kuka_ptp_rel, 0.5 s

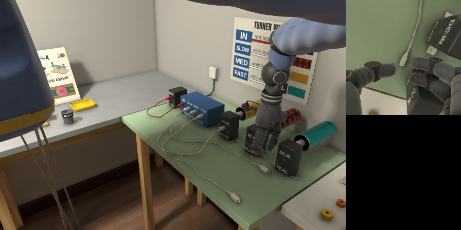R joints 79 45 -102 98 -71 -10 128, 732 -285 76, 0 1 -100, 97 25 0, 24, tips 0 -24 158, 15 22 160, -15 22 160. Torso joints 860. Base. Camera 54 -701 586, 54 71 -45, 79 -61 -2

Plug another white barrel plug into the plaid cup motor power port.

PTP_REL {A1 -2.11, A2 -0.44, A3 -0.31, A4 -2.16, A5 1.96, A6 -0.97, A7 -0.71}
GRIP(23.5)
SET_base({forward -0.1, left -0.1, turn_left -0.05})
